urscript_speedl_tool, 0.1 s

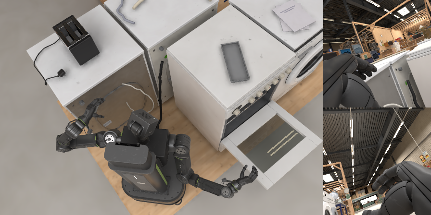R 317 1650 375, 43 1 90, 70 -63 -33, 36, tips 12 15 104, 18 64 106, 3 64 105, -10 65 102, -23 66 92. L -499 1335 659, 58 68 46, -17 64 -75, 81, tips 13 10 103, 18 -89 104, 3 -90 105, -11 -90 102, -24 -88 86. Camera 2170, -11 89 43, 99 12 0

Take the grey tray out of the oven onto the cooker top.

speedl(in_tool([-0.227, -0.027, -0.056, -0.54, -0.07, 0.43]), a=5) # right
rq_move(141) # right
set_thumb([0.000, 0.000, 0.000]) # right
set_index([0.000, 0.000, 0.000]) # right
set_middle([0.000, 0.000, 0.000]) # right
set_ring([0.000, 0.000, 0.000]) # right
set_little([0.000, 0.000, 0.000]) # right
speedl(in_tool([0.000, 0.000, 0.000, 0.00, 0.00, 0.00]), a=5) # left
rq_move(0) # left
set_thumb([0.000, 0.000, 0.000]) # left
set_index([0.000, 0.000, 0.000]) # left
set_middle([0.000, 0.000, 0.000]) # left
set_ring([0.000, 0.000, 0.000]) # left
set_little([0.000, 0.000, 0.000]) # left
